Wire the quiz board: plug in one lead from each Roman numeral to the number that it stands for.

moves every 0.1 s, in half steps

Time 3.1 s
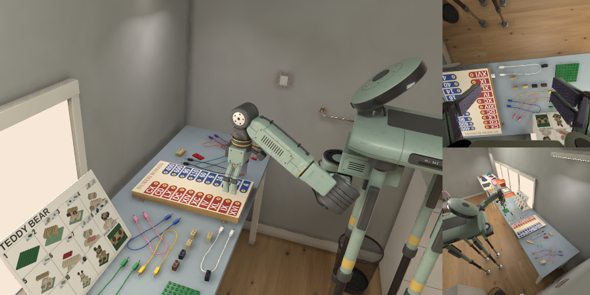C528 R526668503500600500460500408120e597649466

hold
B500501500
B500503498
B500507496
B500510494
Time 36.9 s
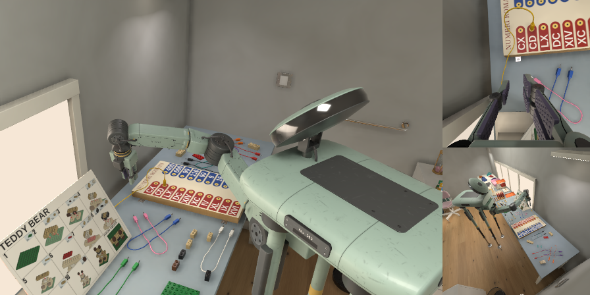C528 R422698546503595530592509462026e510658540

R425520481462510512500
R426542490464510513500
R425562496464510513500
R434578504464510513500
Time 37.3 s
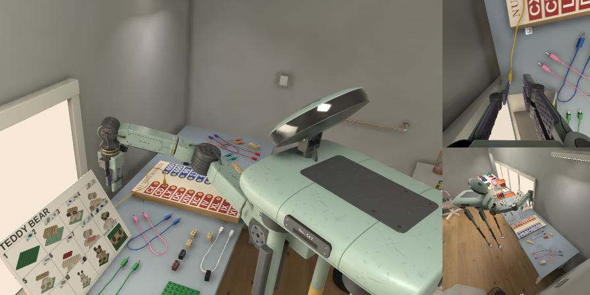C528 R407707544496600504588505454026e498666535

R445586507464510513500
R464582507466510513500
R479574507470508511500
R490556507480506508500
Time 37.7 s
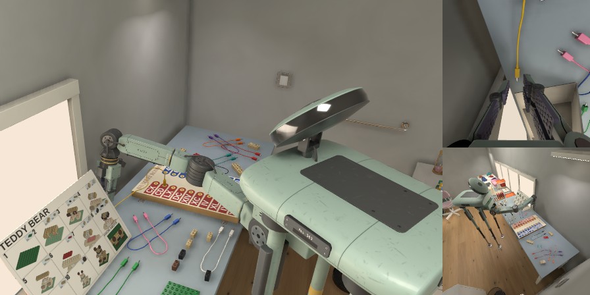C528 R400724545487597481585500447026e494678534

R497540503
R500520500496500501500
R501510502
R501504502
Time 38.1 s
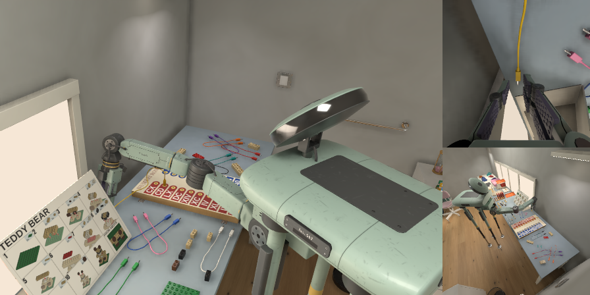C528 R400728546486596477585499447026e494682535

hold
hold
R508522504503502501500
R513542507
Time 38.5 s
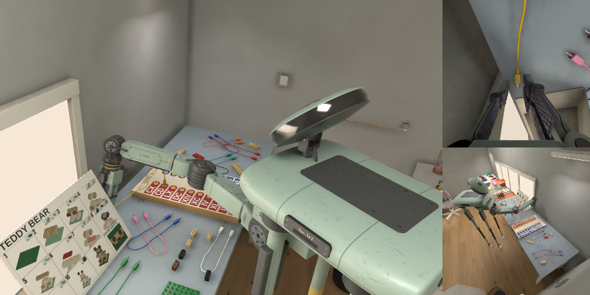C528 R400729546486597478584500446026e495683536

R511546507
R503534501
R500522500
R500512500
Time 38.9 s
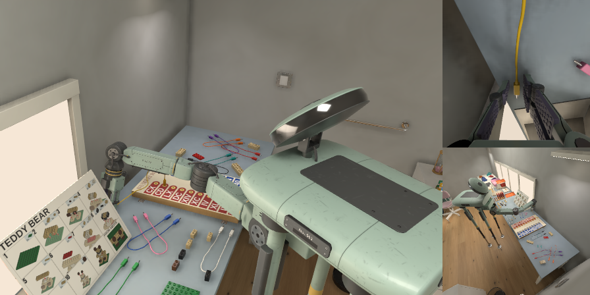C528 R402738547486597479584501446026e498687538

hold
hold
R500500500500500500474
hold
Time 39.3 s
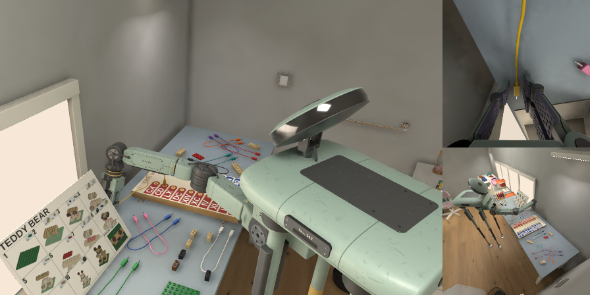C528 R402738547486597479584501446022e498688538

hold
hold
hold
hold
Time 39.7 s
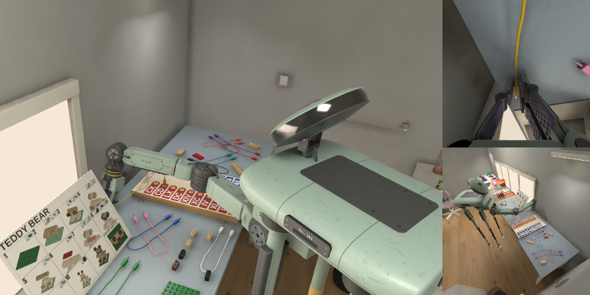C528 R402738547486597479584501446011e498688538

hold
hold
R500498500
R500486500
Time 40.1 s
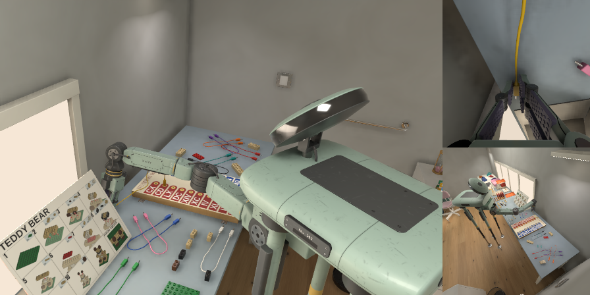C528 R402737547486597479584501446011e498688538

R500472500503498501500
R503450503508490506500
R507432508516482510500
R516418516519478513500
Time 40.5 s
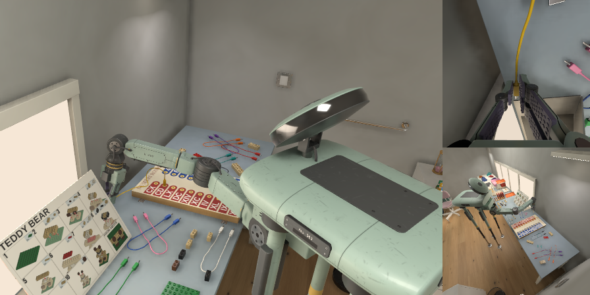C528 R403726548482597485588509454011e500683539

R522412524522474516500
R530412537522474516500
R536414548524474516500e553468528
R541418556524472516500
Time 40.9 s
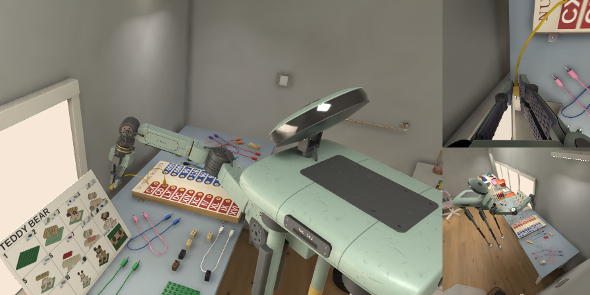C528 R409707556472596498593526475011e511674545

R543432558524474516500
R544450562524474516500
R546472561522474516500
R544488562522472516500
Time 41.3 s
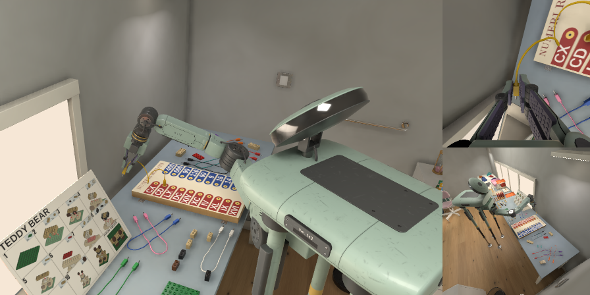C528 R419698569461592507592540499011e525672551

R547496563524472518500
R544500562524474518500
R544502562522474516500
R545504563522474516500
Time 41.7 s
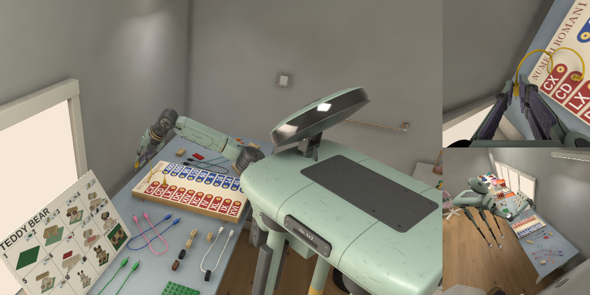C528 R429698582448584513584548524011e542677556

R545502563524474516500
R547500563524474516500
R547502563524474516500
R546504565524472518500
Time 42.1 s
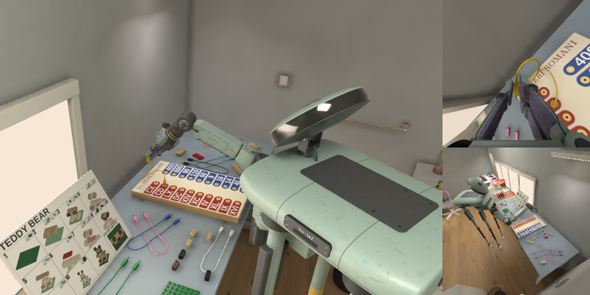C528 R439698596435575516571551548011e556685557

R545502563524472518500
R545502563524474518500
R544502562524474516500
R541504558524472516500
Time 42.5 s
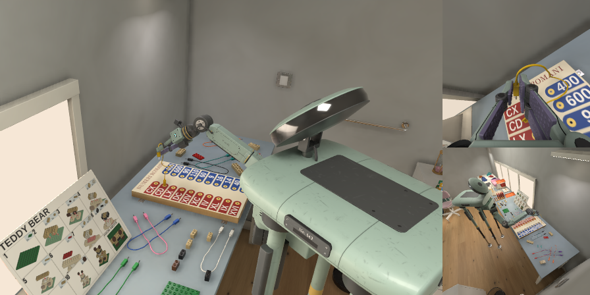C528 R448699609424563514553548570011e564694556

R535504552524472518500
R528504542524474518500
R522502531524474518500
R515502521526474517500
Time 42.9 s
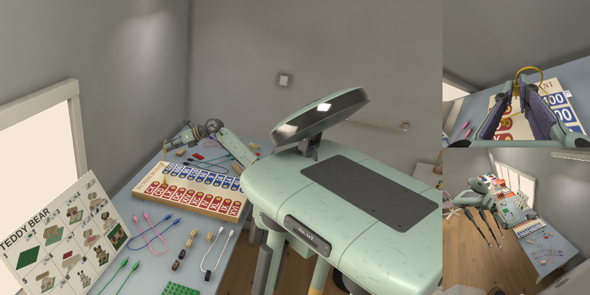C528 R454699617414551508532540586011e566702554

R508504512524474516500
R502504506524472516500
R501504504524472516500
R501514502524474518500
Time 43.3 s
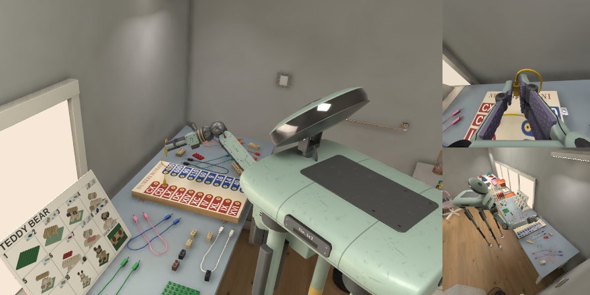C528 R455700618408540498509526596011e564708554

R501528502524474518500
R499548503524474516500
R499560504524474516500
R501570504524474516500
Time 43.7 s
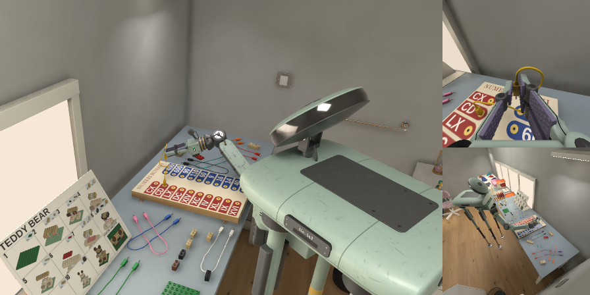C528 R455711619405529486488509599011e558714552

R501568502521478514500
R498554501513484508500
R498538501508492504500
R501522502
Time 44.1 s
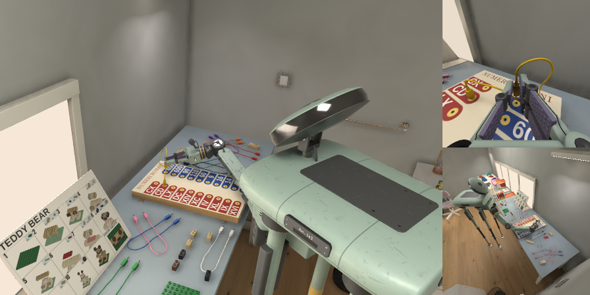C528 R455721619406525479478499598011e552717551

hold
R500502500
hold
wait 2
R500502500
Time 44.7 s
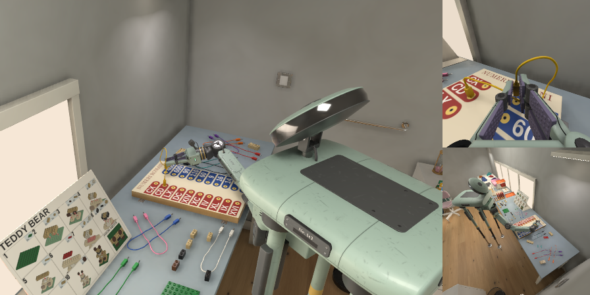C528 R455722619406526479478499598011e552717551

R497506499501500497500
R497510499501500496500
R497512499
R499512498
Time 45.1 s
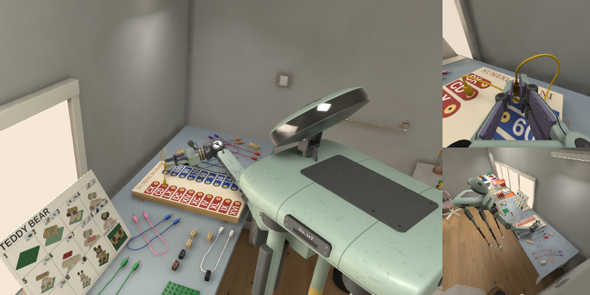C528 R454724619406528479478499598011e552717551

R499512498
R500516500
R499520498
R497518499499500496500
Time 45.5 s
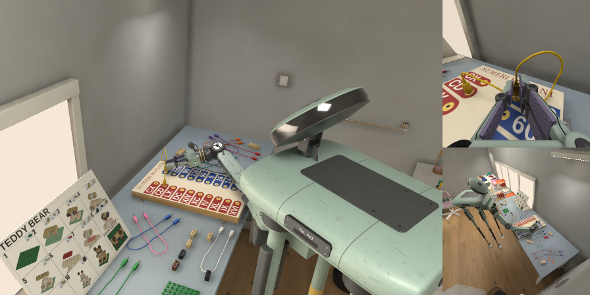C528 R455725619406527480479499598011e552718551

R497520499
R497518497501498496500
R497522497501498496500
R495526497500500494500
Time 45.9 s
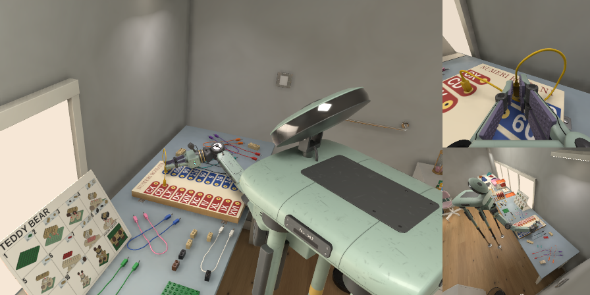C528 R454726619406528480478498598011e552718551

R495530497498500492500
R495534497
R495538497500498492500
R495538497
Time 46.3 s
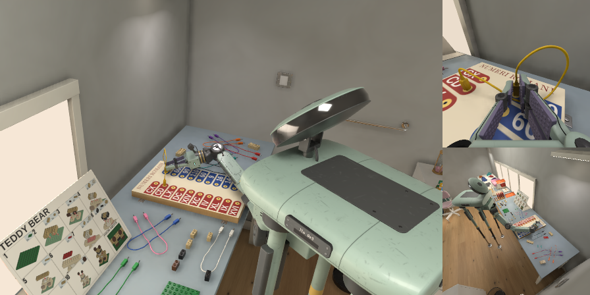C528 R455728619406528480479498598011e552718551

R495540497501500489500
R492546496
R492550496498498488500
R492554496498498488500
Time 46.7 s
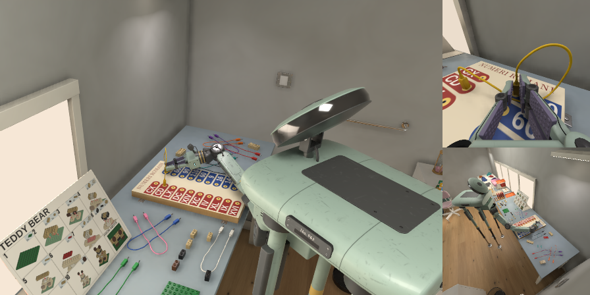C528 R454729619406529480479498598012e551719551

R492554496500498487500
R497506503500500500500
hold
hold
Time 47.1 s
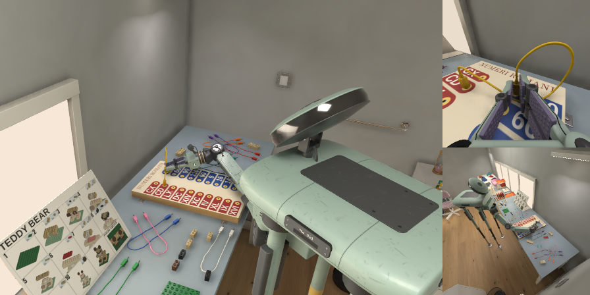C528 R454729619406529480478498598011e551719551

hold
hold
hold
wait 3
R500502500500500500500
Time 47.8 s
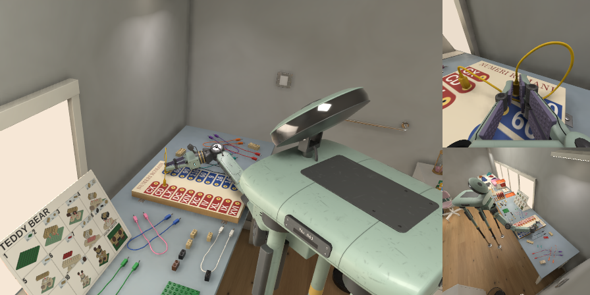C528 R454729619407529480478498598011e551718551

hold
hold
hold
R498502501500500500515
hold
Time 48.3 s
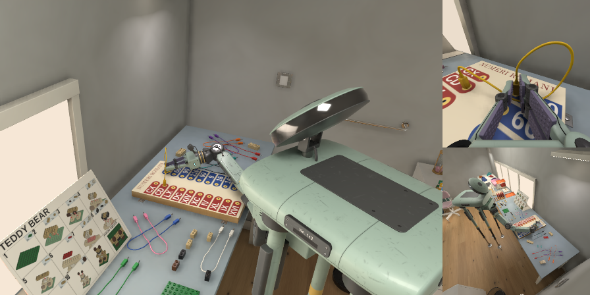C528 R454729619406529480478498598012e551718551

hold
hold
hold
hold
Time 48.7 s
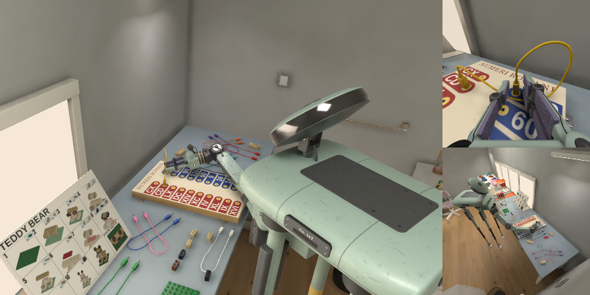C528 R454729619407529480478498598026e551718551

R505494503
R516484505
R531466507503498497500
R544444507510490493500
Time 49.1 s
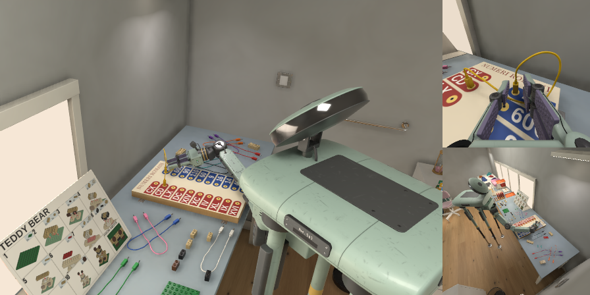C528 R459724620407531479477497597026e553717551

R544428501518484490500
R528418489524478488500
R507420475526476488500
R492430463527476487500
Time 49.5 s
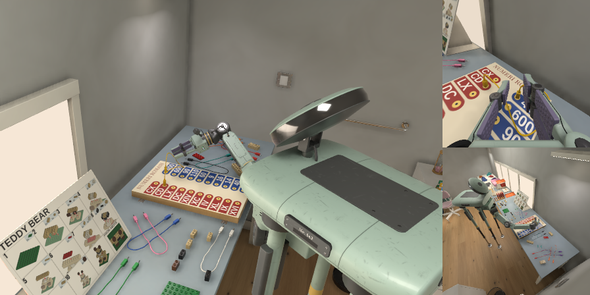C528 R463707617414543471461483591026e554704555

R488444454527476485500
R484464448525476486500
R483478445526476488500
R482490443526474488500
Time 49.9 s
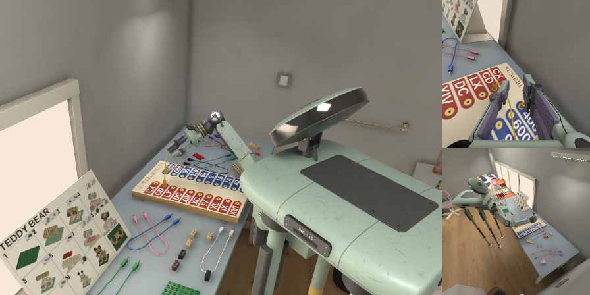C528 R460700606425557467445471578026e554697556

R484496442526474488500
R483498440526476488500
R483498440527476485500
R482496443525476486500
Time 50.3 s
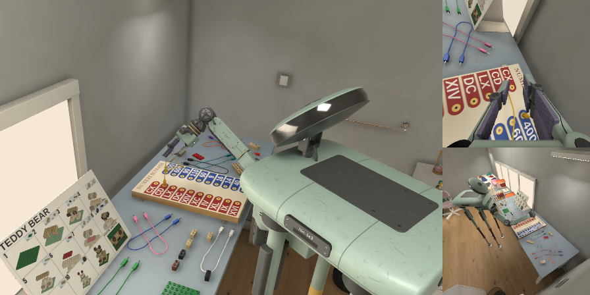C528 R457699594437570467429464560026e554695556

R482496441526476488500
R483498440526476488500
R484498442526476488500
R483498440525474486500
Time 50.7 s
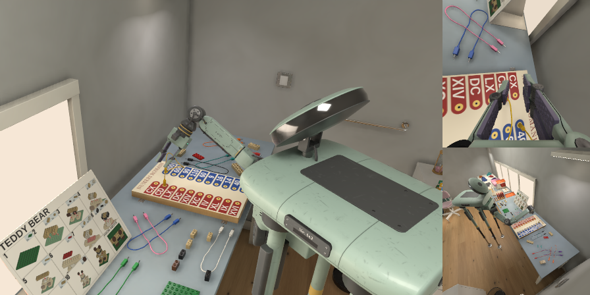C528 R453699581449581472417462539026e553691557

R484498442525476486500
R483498440526476488500
R483496440526476488500
R483498440525476486500
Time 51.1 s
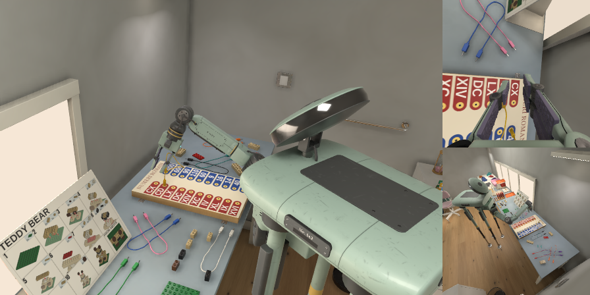C528 R449698568462590481408465517026e550686557

R483498440527476485500
R483500440526476488500
R483502438526476488500
R483510440526476488500e479456494
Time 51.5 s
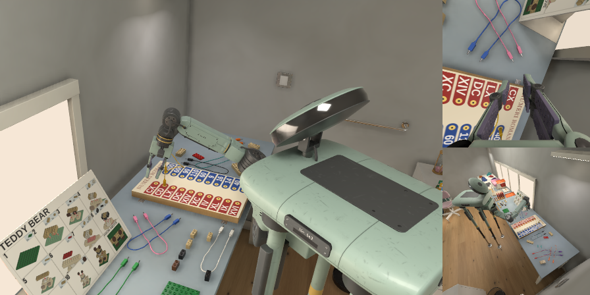C528 R446699555474596493404473494026e544679556

R483526440525476486500e477456493
R487546445525476486500
R486566450526476488500
R489578459526476488500
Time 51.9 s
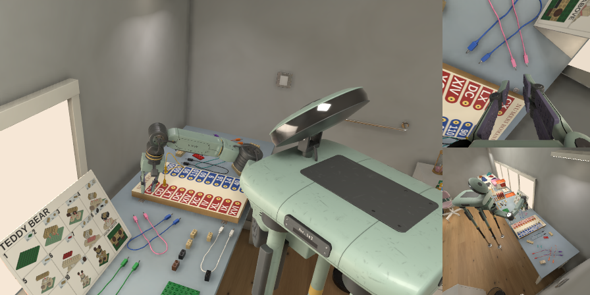C528 R443710544483598509405486473026e539674555

R492580469526476488500
R495576478524478488500
R496566487518482490500
R498548494511488495500
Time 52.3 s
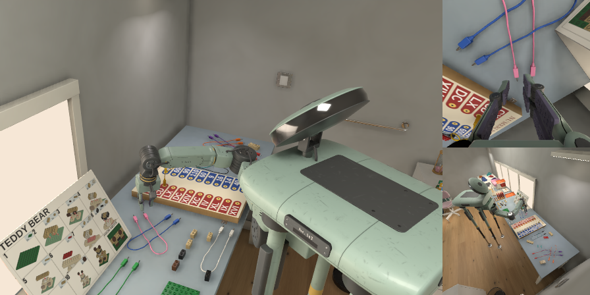C528 R441725540489597522409499458026e534676554

R499532498506494498500
R500516500
hold
R500502500
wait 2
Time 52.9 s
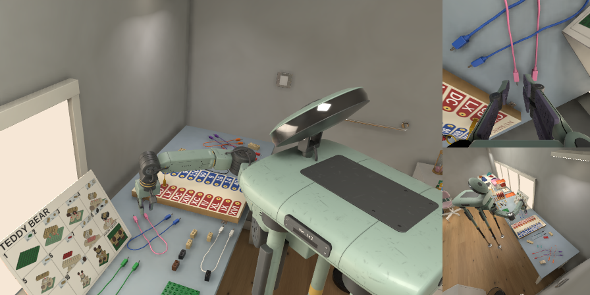C528 R441728540489597523410500456026e534677554

hold
R505518494500488500500
R508538491500476500500
R506544494500482500500e512532505
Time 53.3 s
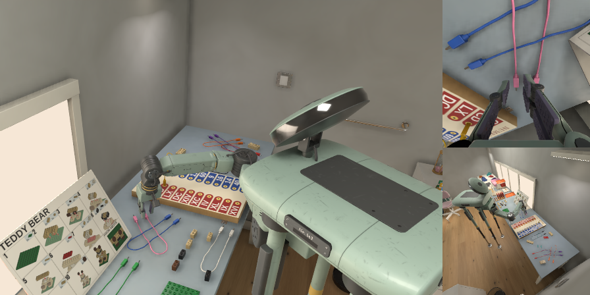C528 R442733539486597522415500447026e536679555

R501536497500492500500
R500522500
R500512500
R500504500
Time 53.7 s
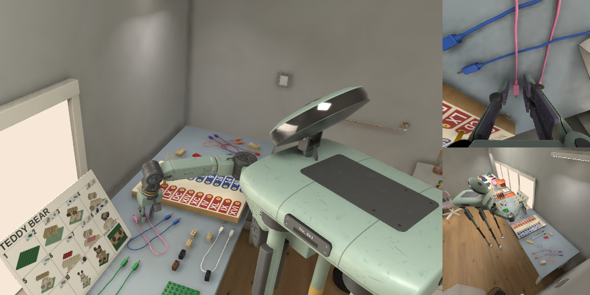C528 R443738539486597522416500446026e536683555

hold
R500500500500500500474
hold
hold
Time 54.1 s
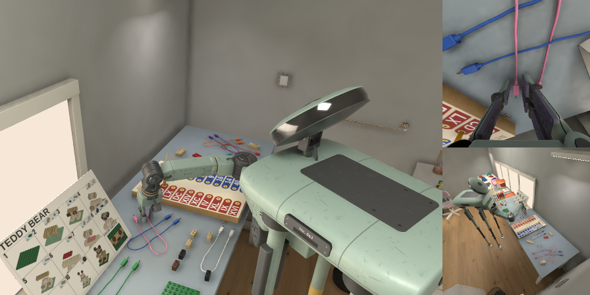C528 R442738539486597522416500446018e536683555

hold
hold
hold
hold
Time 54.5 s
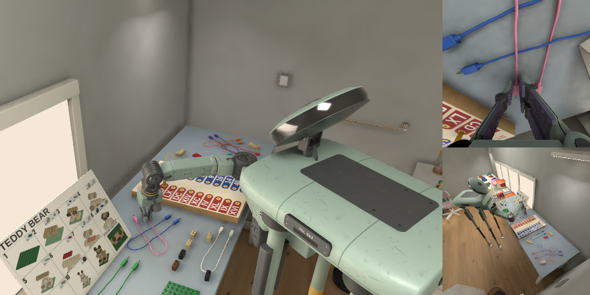C528 R442738539486597522416500446011e536683555

hold
hold
hold
R500486500
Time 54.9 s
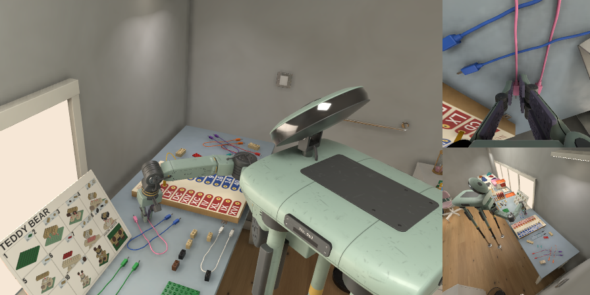C528 R443738539486597522416500446011e536683555

R500470500
R500450500498502501500
R500432500496504499500
R503412501490508501500
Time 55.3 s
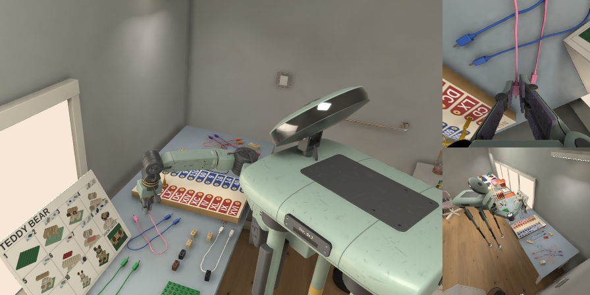C528 R443726539486597520415499448011e536678555

R504398501482512503500
R509396501476518505500
R510400499473522506500
R514408498471524507500
